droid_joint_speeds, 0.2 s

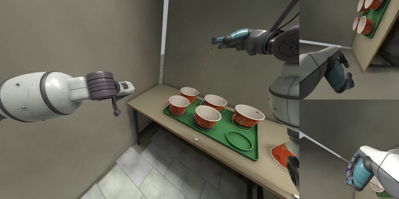R joints 72 44 -3 128 45 -79 114, 721 -269 1371, 64 76 -15, 75 -65 -13, 0, tips 25 44 133, 28 68 136, 9 56 79. L joints 112 54 -81 131 34 -78 22, 705 160 1098, 53 44 -72, -70 70 -9, 10, tips 24 -37 133, 27 -80 135, 9 -54 93. Torso joints 442. Base. Head 0 35. Camera 222 0 1414, 82 0 -57, 0 -100 0

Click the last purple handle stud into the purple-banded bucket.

[0.27, -0.25, -0.13, -0.11, -0.24, 0.08, 0.19, 1.00, 0.000, 0.000, 0.000, 0.000, 0.000, 0.000, 0.000, 0.000, 0.000, 0.02, -0.14, -0.07, 0.05, -0.25, -0.12, -0.05, 0.92, 0.000, 0.000, 0.000, 0.000, 0.000, 0.000, 0.000, 0.000, 0.000, 0.002, 0.000, 0.000, 0.00, 0.00, 0.00]
